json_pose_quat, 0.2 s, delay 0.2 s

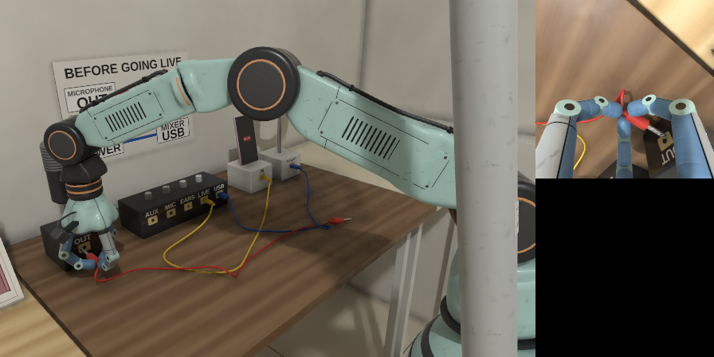R 537 333 33, -2 0 -100, 100 7 -2, 10, tips 0 -12 132, 12 6 132, -12 6 132. Base. Camera -166 620 493, 63 -68 -38, -73 -68 0
{"arm": {"position": [0.537, 0.333, 0.033], "rotation": [0.008, -0.681, -0.732, 0.008], "gripper": 0.010, "thumb": [0.000, -0.012, 0.132], "index": [0.012, 0.006, 0.132], "middle": [-0.012, 0.006, 0.132]}, "base": [0.000, 0.000, 0.000]}

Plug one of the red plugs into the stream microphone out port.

{"arm": {"position": [0.542, 0.326, 0.028], "rotation": [0.017, -0.704, -0.710, 0.019], "gripper": 0.000, "thumb": [0.000, -0.006, 0.127], "index": [0.001, 0.001, 0.125], "middle": [-0.002, 0.001, 0.125]}}
